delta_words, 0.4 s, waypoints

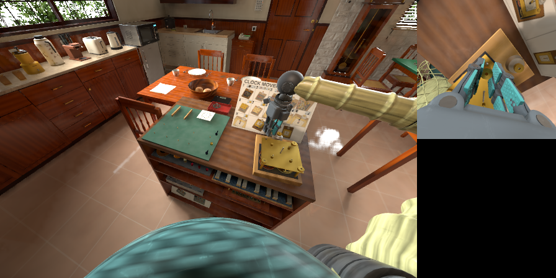R 301 454 506, 0 100 0, 97 0 24, 19. Base. Camera 607, 0 71 70, 100 0 0

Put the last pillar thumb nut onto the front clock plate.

R down 4 close 8 B500500500
